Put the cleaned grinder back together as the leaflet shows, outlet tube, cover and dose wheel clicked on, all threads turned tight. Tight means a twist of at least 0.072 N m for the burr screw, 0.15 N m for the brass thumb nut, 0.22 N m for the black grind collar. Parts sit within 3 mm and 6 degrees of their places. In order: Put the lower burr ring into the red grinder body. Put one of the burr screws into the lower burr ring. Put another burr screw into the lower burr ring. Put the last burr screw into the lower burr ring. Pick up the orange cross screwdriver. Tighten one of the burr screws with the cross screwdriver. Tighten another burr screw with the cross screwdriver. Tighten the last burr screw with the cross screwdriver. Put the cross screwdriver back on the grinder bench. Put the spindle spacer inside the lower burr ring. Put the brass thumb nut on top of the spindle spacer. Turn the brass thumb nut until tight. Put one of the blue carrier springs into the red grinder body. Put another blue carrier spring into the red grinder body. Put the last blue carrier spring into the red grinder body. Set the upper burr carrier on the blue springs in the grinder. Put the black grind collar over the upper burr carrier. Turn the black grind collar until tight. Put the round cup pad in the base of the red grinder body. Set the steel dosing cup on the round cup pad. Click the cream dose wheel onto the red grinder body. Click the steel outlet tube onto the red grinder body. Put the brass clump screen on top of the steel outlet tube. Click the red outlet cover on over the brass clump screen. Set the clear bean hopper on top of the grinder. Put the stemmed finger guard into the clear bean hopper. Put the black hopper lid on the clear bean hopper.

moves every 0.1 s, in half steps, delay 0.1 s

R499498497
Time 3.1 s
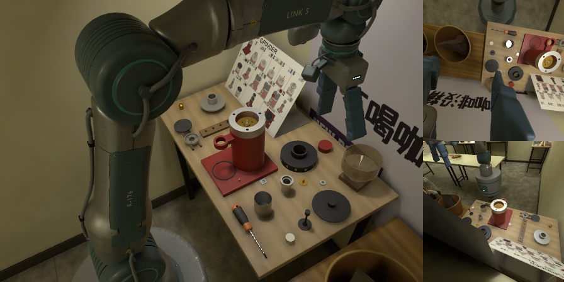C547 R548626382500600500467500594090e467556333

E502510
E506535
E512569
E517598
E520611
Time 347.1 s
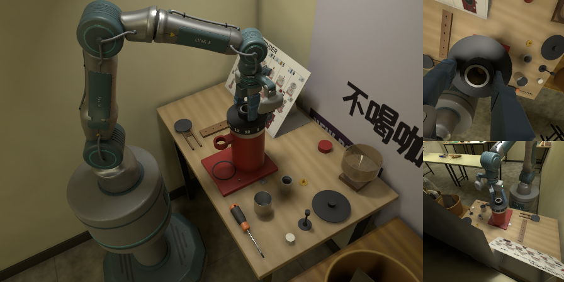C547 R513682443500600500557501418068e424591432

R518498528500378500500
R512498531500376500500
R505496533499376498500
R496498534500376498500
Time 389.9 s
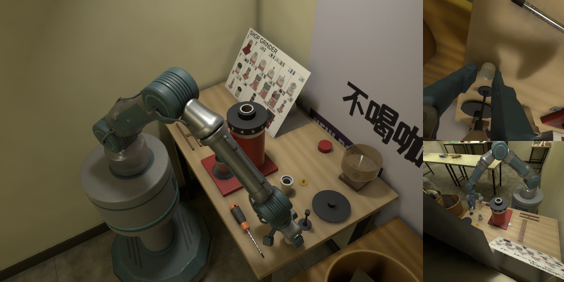C547 R538745373526595517444500583032e461621402

R497498501
hold
hold
hold
R499498502500500500490
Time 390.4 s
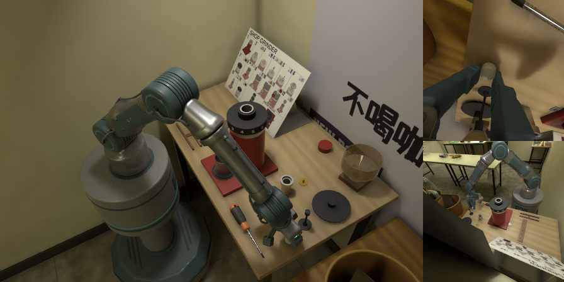C547 R538745373526595518444500583026e461621402

hold
hold
R494484506500498500500
R488472514500494500500
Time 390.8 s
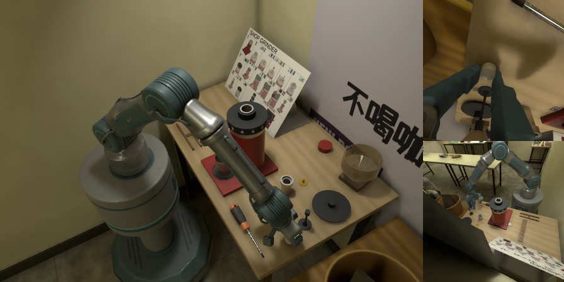C547 R538745373526595518444500583026e461621402

R469466539498478499500
R446470568500462500500
R430472590500444500500
R424472595501432501500
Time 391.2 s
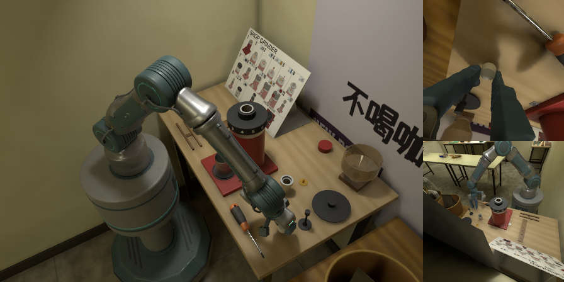C547 R531739383523595521430501572026e457615406

R423476596501422501500
R423478595501418502500
R423480595501418502500
R424482595501420502500
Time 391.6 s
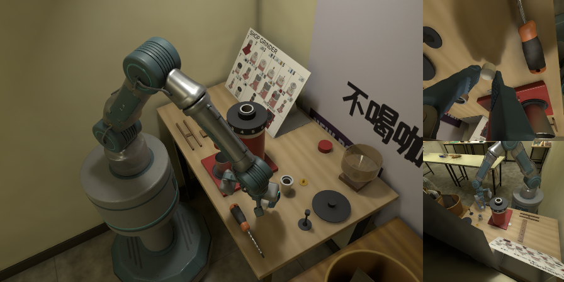C547 R515735401509595530403501526026e451607414

R423484593500424502500
R426488591500434502500
R439490576500450502500
R455494559502466500500
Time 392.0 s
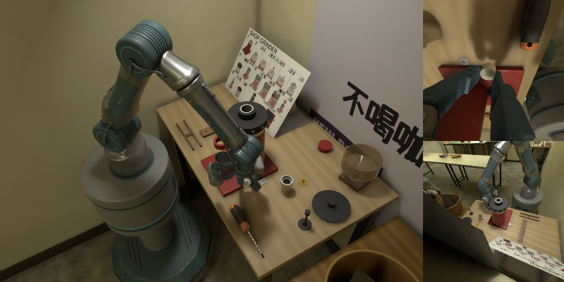C547 R501733419494595529402500478026e447601423

R472496536502480500500
R483498520
R493498508
R497498503500500500500
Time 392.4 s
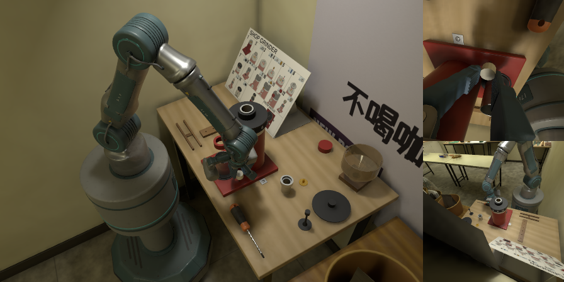C547 R496732426490595529406500466026e444599428

hold
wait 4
R499504502
R499510504
R499516504501500498500
